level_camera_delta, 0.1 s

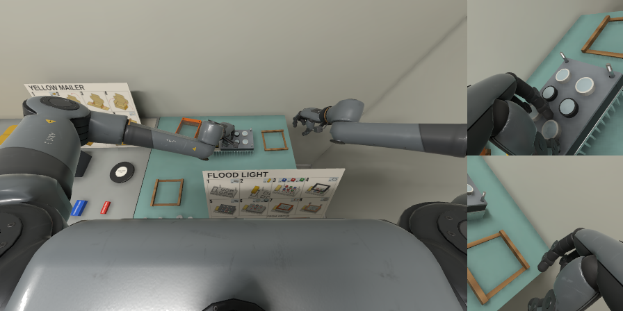R 302 561 438, 1 100 1, -41 0 91, 22, tips 17 20 123, 26 73 125, 6 44 75, -13 40 66. L -25 620 411, 0 100 0, -33 0 -94, 15, tips 16 -25 123, 25 -67 125, 6 -44 66, -13 -42 59. Base. Head 0 62. Camera 688, 0 88 47, 100 0 0

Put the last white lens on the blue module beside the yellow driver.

R500500500500500500499t500500500i500501500m500500499r500501499 L500496500500500500501t500501500i500499500m500500500r500500500 B500500500 E500500
